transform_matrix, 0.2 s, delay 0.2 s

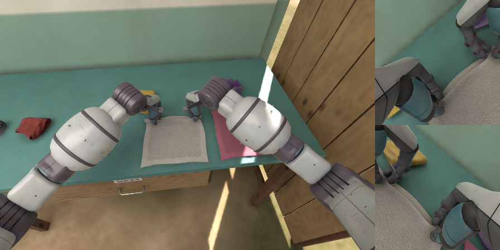R 726 -93 822, -2 -1 -100, 97 24 -2, 9, tips 21 42 153, 30 71 155, 6 72 155. L 725 81 823, -3 0 -100, -97 24 3, 8, tips 21 -45 154, 30 -73 155, 6 -73 154. Base. Head -6 52. Camera 183 -8 1451, 62 -6 -78, -10 -99 0
right matrix: -0.240 0.970 -0.023 0.726 0.971 0.240 -0.007 -0.093 -0.001 -0.024 -1.000 0.822; gripper: 0.009; thumb: 0.021 0.042 0.153; index: 0.030 0.071 0.155; middle: 0.006 0.072 0.155
left matrix: -0.245 -0.969 -0.027 0.725 -0.970 0.245 -0.003 0.081 0.010 0.025 -1.000 0.823; gripper: 0.008; thumb: 0.021 -0.045 0.154; index: 0.030 -0.073 0.155; middle: 0.006 -0.073 0.154
base: 0.000 0.000 0.000
head: -0.101 0.901

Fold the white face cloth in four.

right matrix: -0.240 0.970 -0.030 0.722 0.971 0.240 -0.010 -0.093 -0.002 -0.031 -1.000 0.819; gripper: 0.000; thumb: 0.021 0.049 0.153; index: 0.030 0.061 0.155; middle: 0.006 0.063 0.155
left matrix: -0.244 -0.969 -0.033 0.720 -0.970 0.244 -0.002 0.080 0.010 0.032 -0.999 0.820; gripper: 0.000; thumb: 0.022 -0.053 0.153; index: 0.030 -0.067 0.155; middle: 0.006 -0.065 0.155
head: -0.100 0.900
